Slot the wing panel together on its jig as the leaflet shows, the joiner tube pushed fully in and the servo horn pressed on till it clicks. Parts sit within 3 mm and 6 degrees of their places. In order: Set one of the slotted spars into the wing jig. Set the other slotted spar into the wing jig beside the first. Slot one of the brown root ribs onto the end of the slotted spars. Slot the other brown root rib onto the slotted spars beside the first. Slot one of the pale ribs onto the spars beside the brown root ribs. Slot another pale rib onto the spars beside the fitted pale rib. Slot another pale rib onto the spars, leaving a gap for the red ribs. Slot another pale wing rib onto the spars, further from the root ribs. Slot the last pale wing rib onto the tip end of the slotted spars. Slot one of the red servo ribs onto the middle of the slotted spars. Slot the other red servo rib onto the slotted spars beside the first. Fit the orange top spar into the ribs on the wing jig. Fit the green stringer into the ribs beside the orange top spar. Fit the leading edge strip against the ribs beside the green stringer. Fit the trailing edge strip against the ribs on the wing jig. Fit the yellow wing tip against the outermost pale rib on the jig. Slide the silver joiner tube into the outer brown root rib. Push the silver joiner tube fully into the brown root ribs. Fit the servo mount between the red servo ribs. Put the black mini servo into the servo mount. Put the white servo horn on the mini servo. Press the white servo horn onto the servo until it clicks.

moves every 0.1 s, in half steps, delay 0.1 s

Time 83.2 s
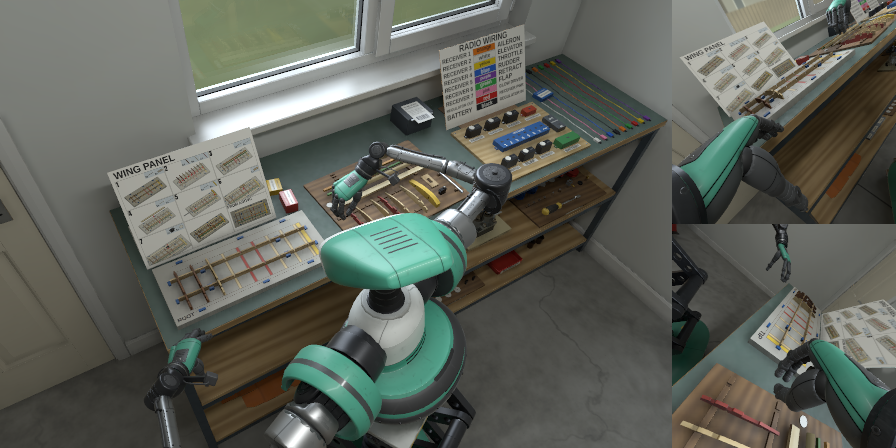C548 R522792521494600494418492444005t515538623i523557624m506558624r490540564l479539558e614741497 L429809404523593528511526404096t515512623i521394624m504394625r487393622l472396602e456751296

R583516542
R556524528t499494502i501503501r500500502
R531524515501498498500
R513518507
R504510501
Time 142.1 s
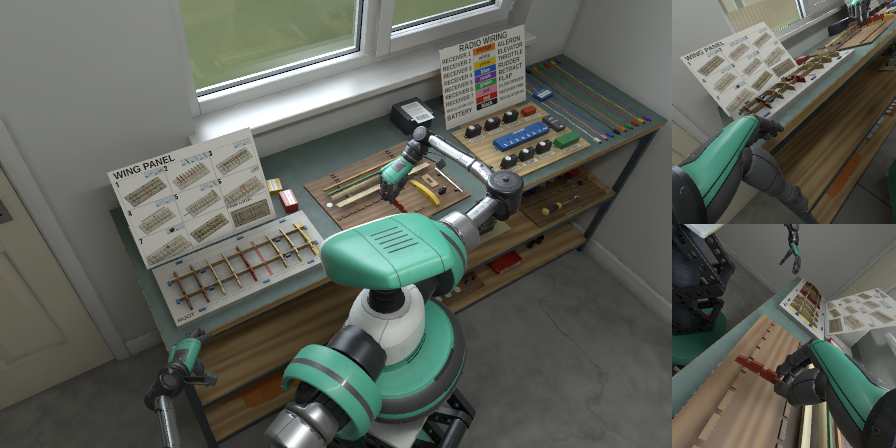C548 R554798541494600494418492443000t515539625i525552626m506553626r491540558l479540553e619741493 L429809404523593528511526404096t515512623i521394624m504394625r487393622l472396602e456751296

R479490488r499501499l500501499
R455482478
R428484464500502500500
R410492455r500501499l500501499
R403498450502502501500
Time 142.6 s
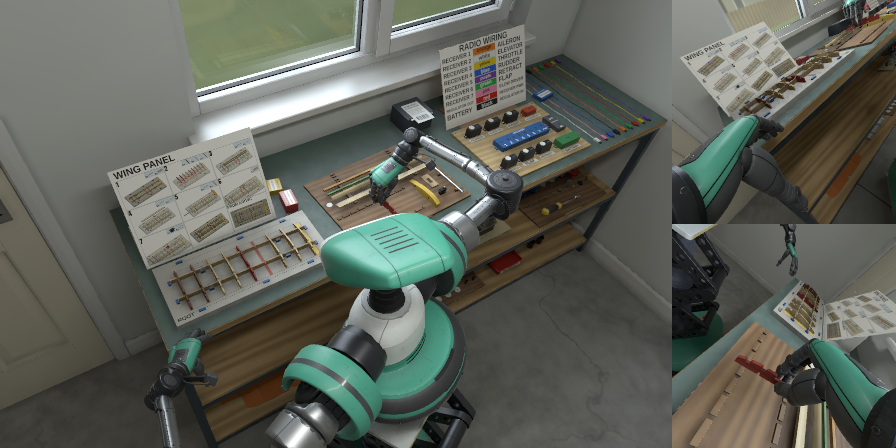C548 R543795535495600493418492444000t515539625i525552626m506553626r490541557l478541552e618741493 L429809404523593528511526404096t515512623i521394624m504394625r487393622l472396602e456751296

R401498450501502503500
R401498450r500502499
R401500450499502502500
R401500450
R402500448500504500500
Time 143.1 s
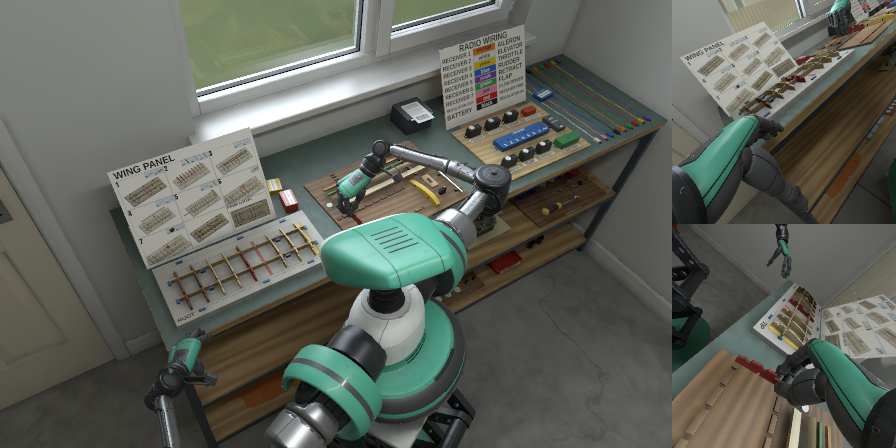C548 R518795522494600494417492445000t515539625i525552626m506553626r490543556l478542551e612741500 L429809404523593528511526404096t515512623i521394624m504394625r487393622l472396602e456751296

R402498448
R401498450501502503500
R401498450501502503500
R401500450
R401500450502502501500
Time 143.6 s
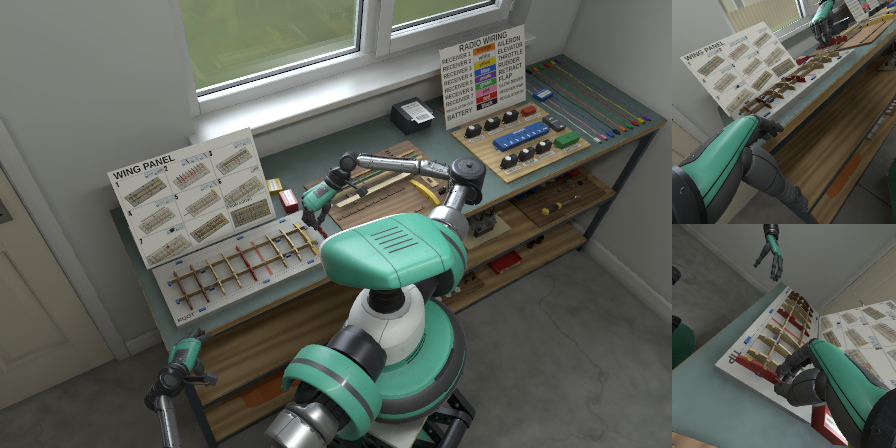C548 R492795507495600495416493447000t515539625i525552626m506553626r490543556l478542551e597744509 L429809404523593528511526404096t515512623i521394624m504394625r487393622l472396602e456751296

R403500450e421510531
R401498450501504503500e414504527
R403498450
R407500452
R414504456
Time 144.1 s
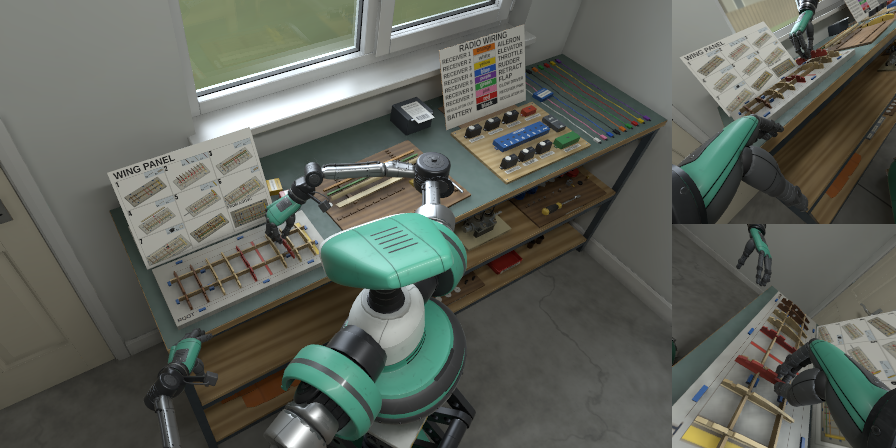C548 R467795493494600495415493448000t515539625i525552626m506553626r490543556l478542551e575747516 L429809404523593528511526404096t515512623i521394624m504394625r487393622l472396602e456751296

R437508469
R460510481500502500500
R480508491
R491506497
R498504499501500503500t503518494i497490496
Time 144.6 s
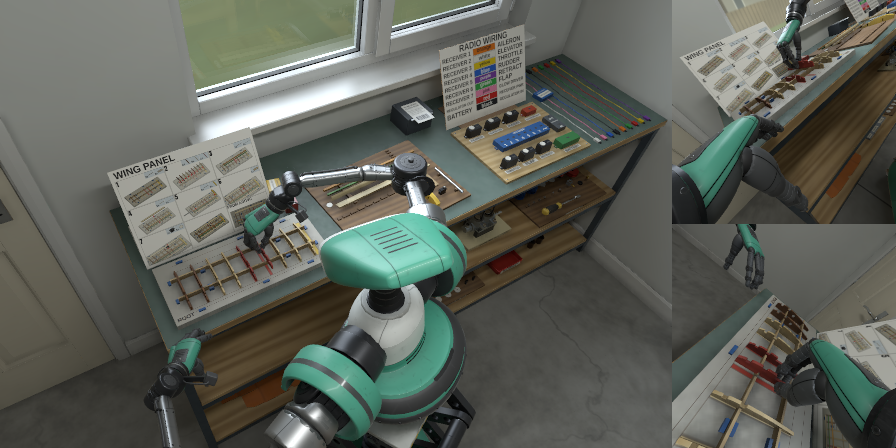C548 R455797487495600495414493449000t515539625i525552626m506553626r490543556l478542551e560749517 L429809404523593528511526404096t515512623i521394624m504394625r487393622l472396602e456751296

hold
hold
hold
hold
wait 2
R500506500503504499500
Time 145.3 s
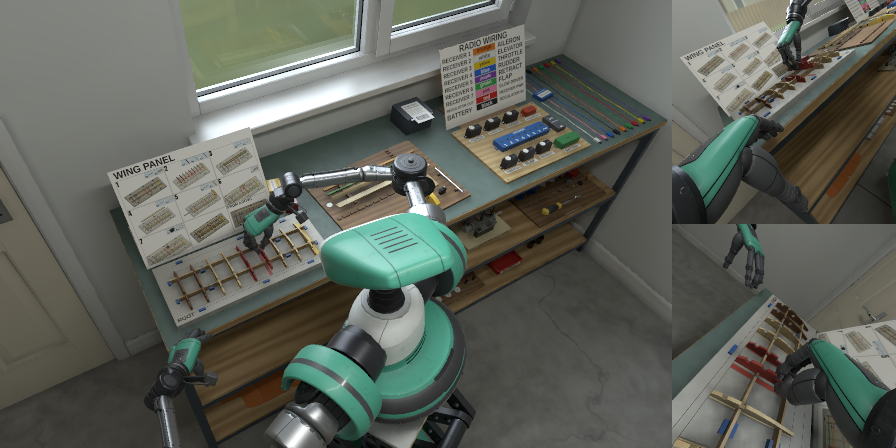C548 R454798487494600496414492449000t515539625i525552626m506553626r490543556l478542551e560749517 L429809404523593528511526404096t515512623i521394624m504394625r487393622l472396602e456751296

R498514499504506499500
R498520499504504499500
R500522500e500500500
R502520501e500498500
R502514501
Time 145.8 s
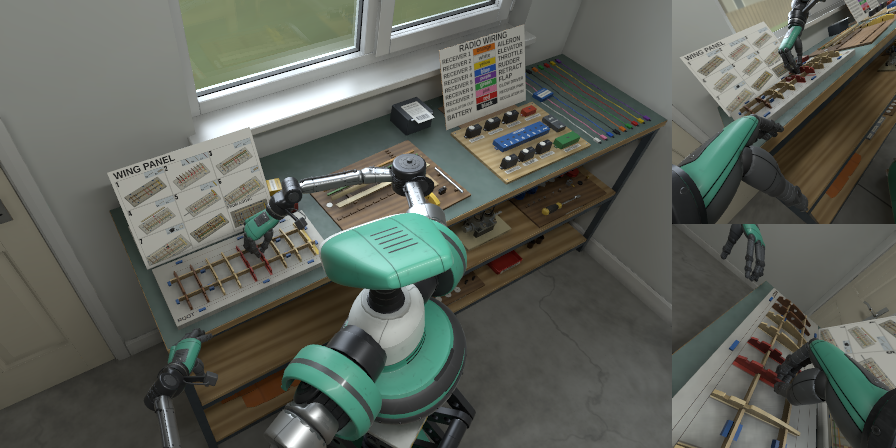C548 R454802487494600498413494451000t515539625i525552626m506553626r490543556l478542551e559749517 L429809404523593528511526404096t515512623i521394624m504394625r487393622l472396602e456751296

R500508500
R500504500
hold
hold
Rt504518493i496489495
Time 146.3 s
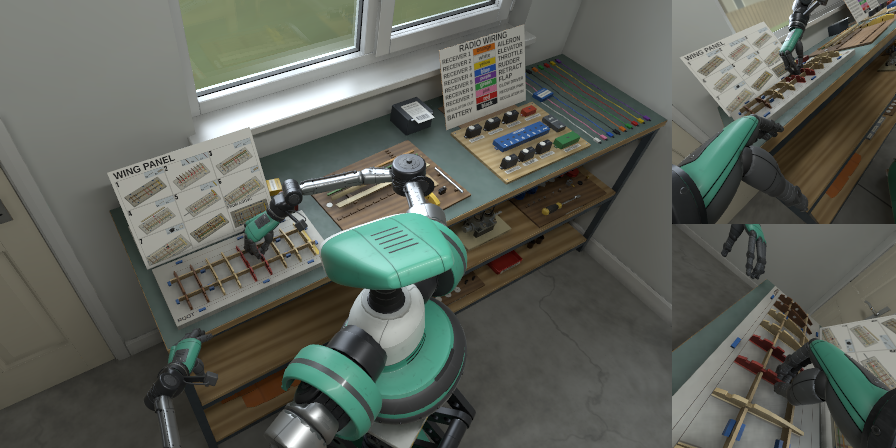C548 R454803487494600498413494451000t515539625i524552626m506553626r490543556l478542551e559749517 L429809404523593528511526404096t515512623i521394624m504394625r487393622l472396602e456751296

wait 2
Rt502509497i499494498m500496498
Rt500500501i501500500m500499500
Rt500499500i501501500m500501500
Rt500499500i500502500m500502500
Rt500499499i500502500m500503500
Rt500498500i500503500m500503500
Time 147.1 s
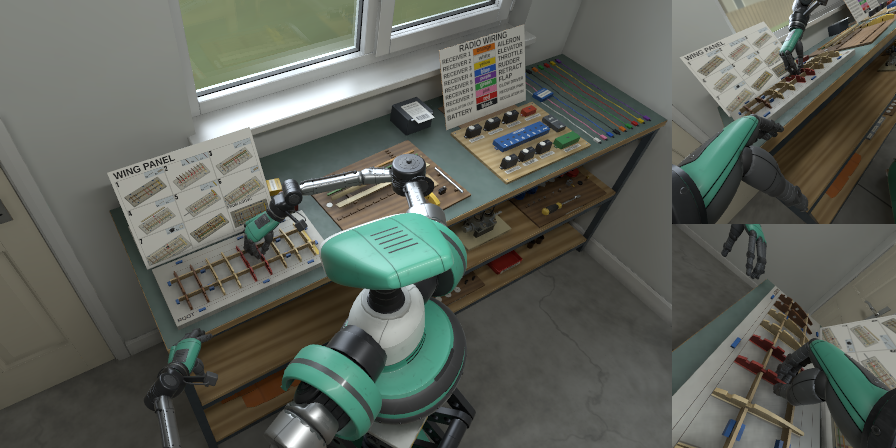C548 R454804487494600498413494451003t515537625i524554626m506555626r490543556l478542551e559749517 L429809404523593528511526404096t515512623i521394624m504394625r487393622l472396602e456751296

Rt500494499i500506499m500506499r500498504l500498503
Rm500504499r500499503l500499503
Rt500494499i500504500r500498507l501498506
Rt500499500r500500504l500499504
Rt500501500r500500504l500500503
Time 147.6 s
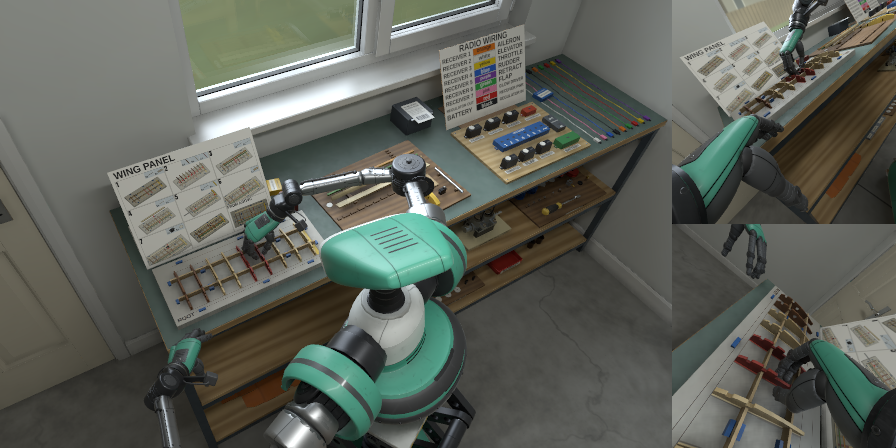C548 R454804487494600498413494451014t515532624i524560625m506560625r490542560l478541554e559749517 L429809404523593528511526404096t515512623i521394624m504394625r487393622l472396602e456751296

R500498500t500502500r500500502l500500502
Rt500502500r500500502
hold
R500494500r500499501l500500501
R500484500r500499501
R505470504500502500500
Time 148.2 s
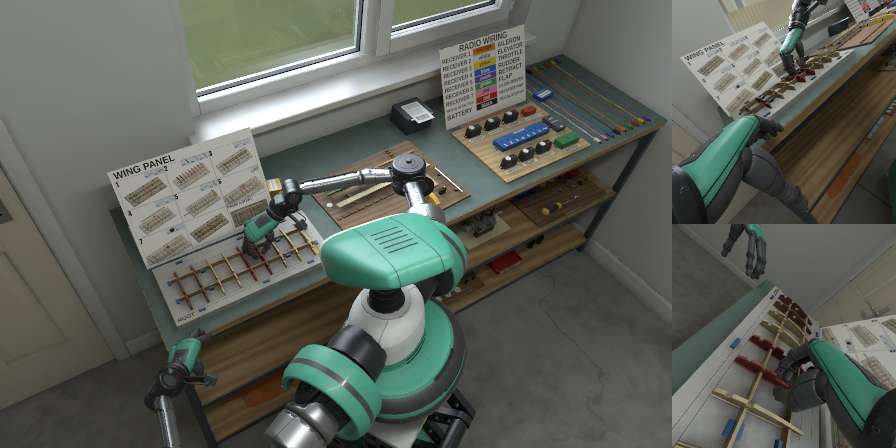C548 R454802487494600498413494451013t515533624i524561626m506560625r490541565l478540559e559749517 L429809404523593528511526404096t515512623i521394624m504394625r487393622l472396602e456751296

R514454514500506500500r500499501l501499501
R533452533500514500500
R556460556500526500500r500500501
R571476574500532500500
R577490581498534499500
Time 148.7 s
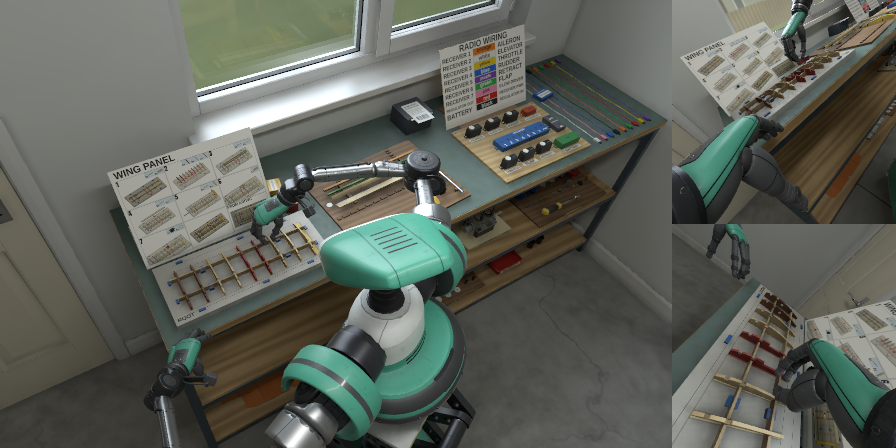C548 R462793496494600500407494464013t515533624i524561626m506560625r490540566l479539560e568746517 L429809404523593528511526404096t515512623i521394624m504394625r487393622l472396602e456751296

R579498581498536499500
R579500581498536499500
R579500581498536499500
R579500581499534497500
R579500581501534498500
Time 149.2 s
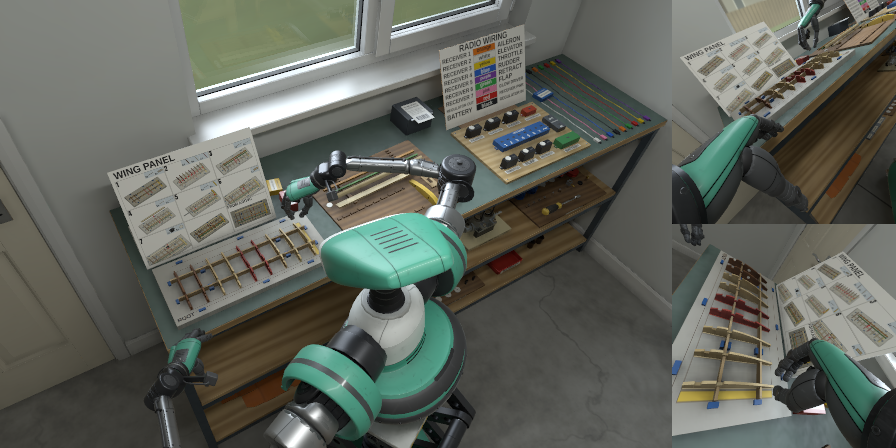C548 R482792518493600500400493495013t515533624i524561626m506560625r490540566l479539560e591745512 L429809404523593528511526404096t515512623i521394624m504394625r487393622l472396602e456751296

R579500581500536500500
R579500581500536500500
R579498581500536500500e544500471
R577498583500536500500e537504473
R577500583498536499500e532504475
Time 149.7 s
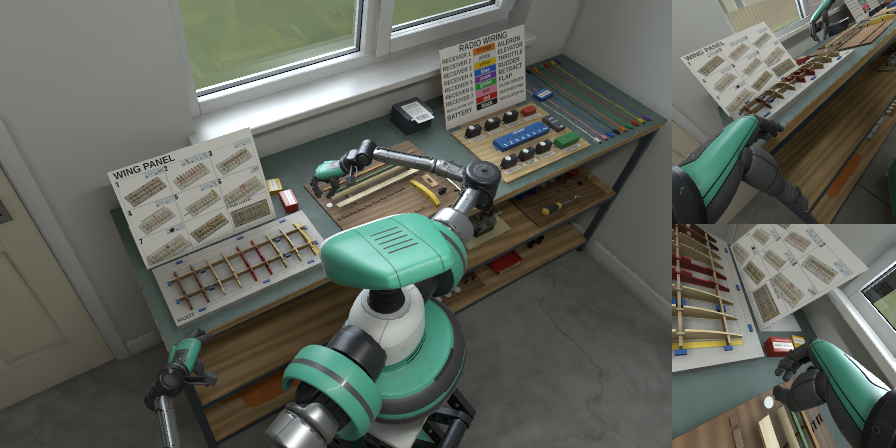C548 R502792540494600501404493528013t515533624i524561626m506560625r490540566l479539560e606743504 L429809404523593528511526404096t515512623i521394624m504394625r487393622l472396602e456751296

R579498581498536499500
R579500581501534498500
R579500581501534498500m500501500
R577498581500536500500
R579500581500536500500
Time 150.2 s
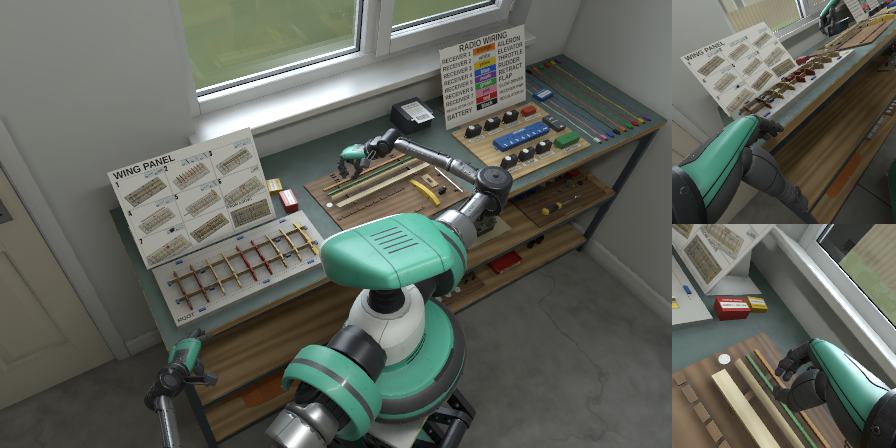C548 R522792563494600502418494557013t515533624i524561626m506561625r490540566l479539560e612743499 L429809404523593528511526404096t515512623i521394624m504394625r487393622l472396602e456751296

R579500581500536500500
R578506579500536500500t500499500
R573518575500534500500e497504503
R557528561502526501500e493510508
R535534538503516499500
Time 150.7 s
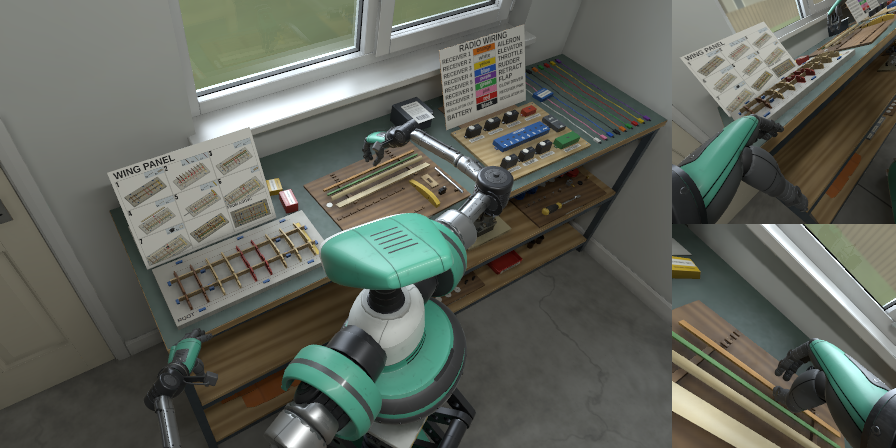C548 R542796585494600503441494581014t515532624i524561626m506561625r490540566l479539560e613743499 L429809404523593528511526404096t515512623i521394624m504394625r487393622l472396602e456751296

R517530519501508498500
R506520506
R502510501
hold
hold
